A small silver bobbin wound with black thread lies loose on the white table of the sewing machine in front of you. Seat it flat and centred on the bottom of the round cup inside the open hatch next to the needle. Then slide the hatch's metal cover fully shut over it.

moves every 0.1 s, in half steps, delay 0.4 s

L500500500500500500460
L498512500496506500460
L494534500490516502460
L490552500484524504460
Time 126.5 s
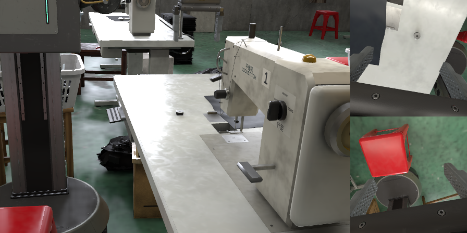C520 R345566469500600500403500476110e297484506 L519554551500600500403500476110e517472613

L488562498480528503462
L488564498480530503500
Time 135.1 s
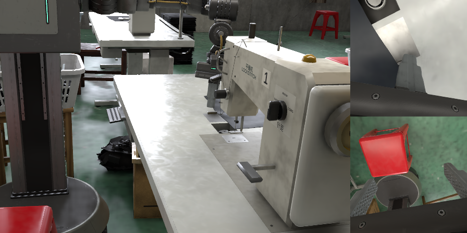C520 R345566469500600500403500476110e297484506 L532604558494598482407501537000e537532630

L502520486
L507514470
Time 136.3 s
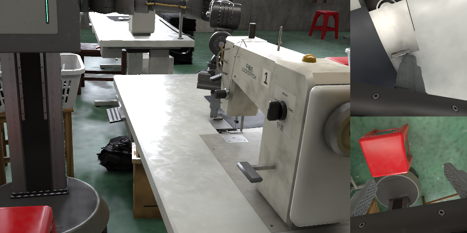C520 R345566469500600500403500476110e297484506 L536609544497599488404500528000e538536611

hold
hold
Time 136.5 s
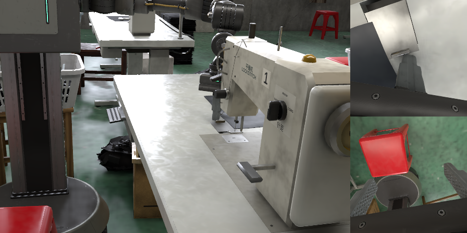C520 R345566469500600500403500476110e297484506 L537609541497599488404500528000e537536608

hold
L498482512
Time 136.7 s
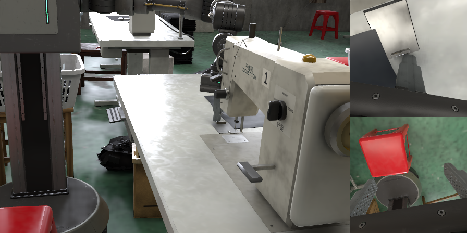C520 R345566469500600500403500476110e297485506 L537609539497599488404500528000e537535606

Re500500500 L495464526498500500540e503472530
L493450534500500500540e505456538
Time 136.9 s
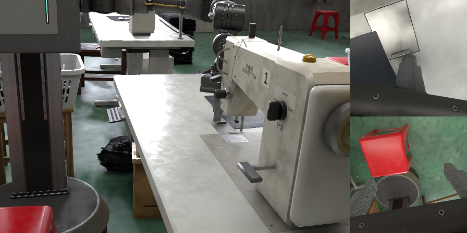C520 R345566469500600500403500476110e297484506 L537609539497599488404500528000e537535606

Re500500500 L491448534500500500540e501450532
L491448532500500500540e499454532
L493450530500500500540e497454532
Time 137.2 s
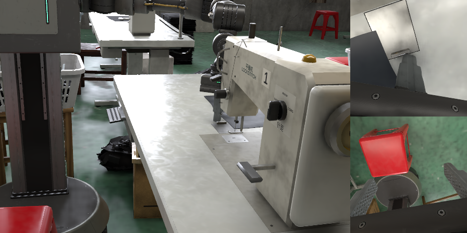C520 R345566469500600500403500476110e297484506 L537607540497599488404500528000e538533609

R500500500 L493450530e495450528
L493454526e495458524
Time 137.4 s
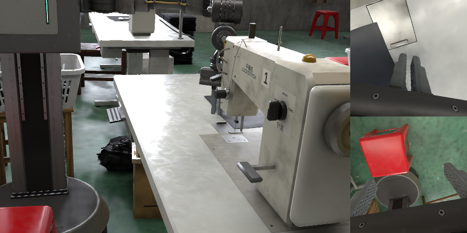C520 R345566469500600500403500476110e297484506 L536602544497599488404500528023e538528612

L495464520e496470516
L498480512e498482512
